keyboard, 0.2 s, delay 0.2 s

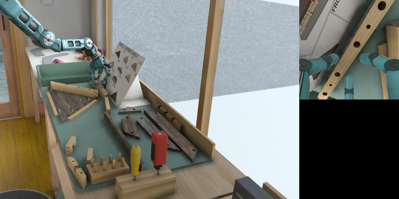R -273 656 1769, 0 100 0, -91 0 -40, 46, tips 0 -31 152, 27 16 152, -27 16 152. Base. Camera 725, 2 39 92, 100 -4 0

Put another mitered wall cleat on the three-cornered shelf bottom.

> f8 w1
